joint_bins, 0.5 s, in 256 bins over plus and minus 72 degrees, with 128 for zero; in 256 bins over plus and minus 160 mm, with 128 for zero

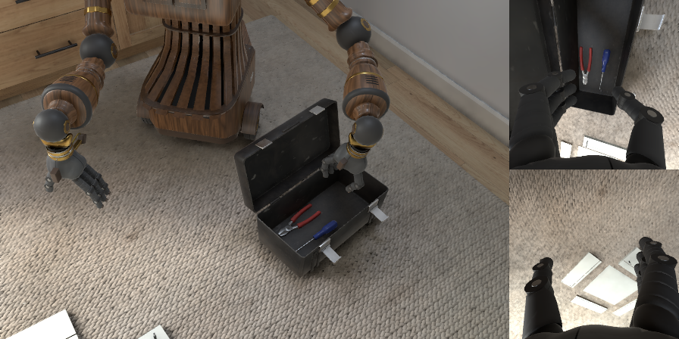R joints 42 -11 59 -9 -102 -84, 669 -127 364, 0 0 -100, 0 100 0, 126, tips 0 -75 145, 23 74 147, 0 74 147, -23 74 147. L joints 0 50 80 60 -92 -135, 398 543 280, -14 -17 -98, 59 78 -22, 55, tips 0 38 145, 23 -36 147, 0 -35 147, -23 -35 146. Torso joints 276. Camera 1433 487 1416, -66 -13 -74, -20 98 1

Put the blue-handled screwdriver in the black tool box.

done
